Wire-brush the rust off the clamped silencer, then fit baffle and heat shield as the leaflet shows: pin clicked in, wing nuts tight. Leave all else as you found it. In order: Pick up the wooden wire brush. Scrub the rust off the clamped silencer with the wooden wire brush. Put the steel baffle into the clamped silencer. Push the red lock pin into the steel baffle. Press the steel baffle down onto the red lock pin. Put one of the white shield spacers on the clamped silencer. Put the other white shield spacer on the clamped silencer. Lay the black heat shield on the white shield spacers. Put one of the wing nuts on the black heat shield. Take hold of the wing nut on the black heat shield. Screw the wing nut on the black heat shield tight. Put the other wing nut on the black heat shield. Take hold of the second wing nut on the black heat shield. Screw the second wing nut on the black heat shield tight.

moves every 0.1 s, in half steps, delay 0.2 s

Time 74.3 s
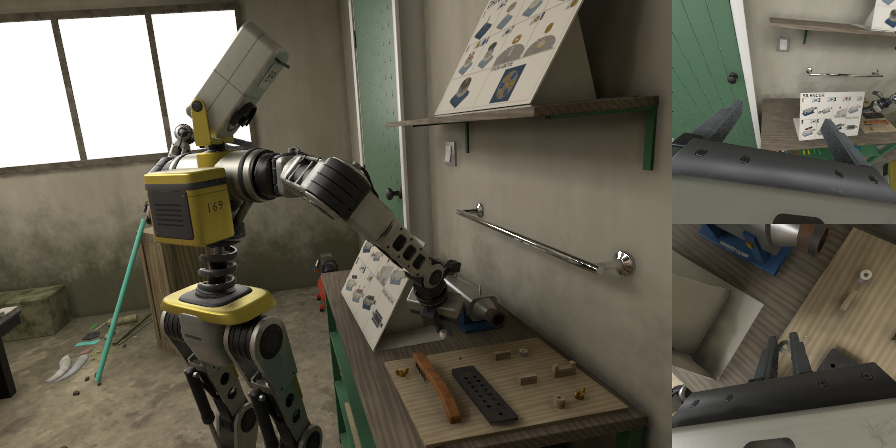C513 R561617482529586543578505437017e506523421 L422510627595530502498514401110e346558603

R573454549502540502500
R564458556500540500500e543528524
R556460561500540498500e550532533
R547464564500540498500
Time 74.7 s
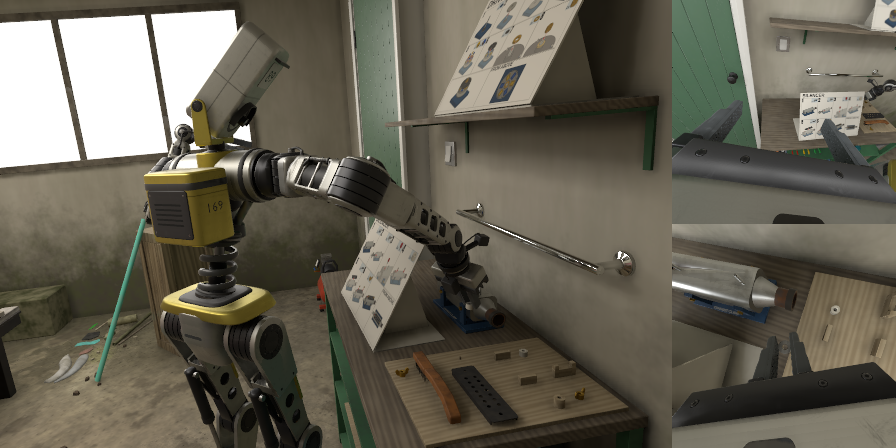C513 R577606492538586534557508418017e515527426 L422510627595530502498514401110e346558603

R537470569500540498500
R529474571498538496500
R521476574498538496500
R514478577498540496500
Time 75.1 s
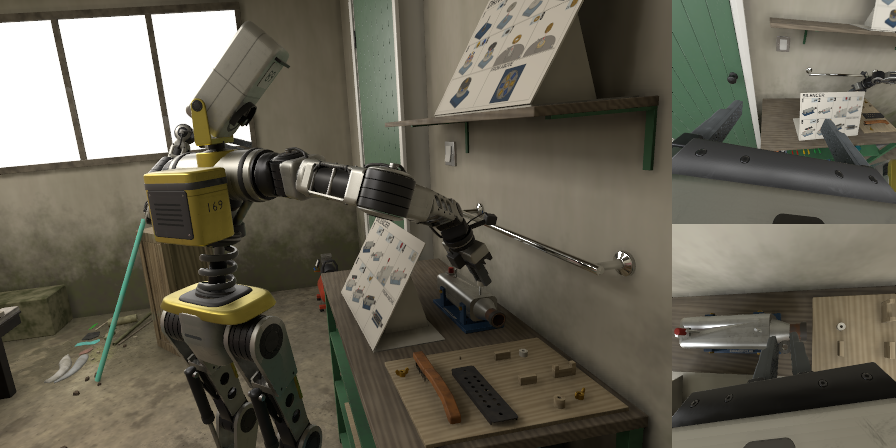C513 R587599506548585521531506405017e529529437 L422510627595530502498514401110e346558603

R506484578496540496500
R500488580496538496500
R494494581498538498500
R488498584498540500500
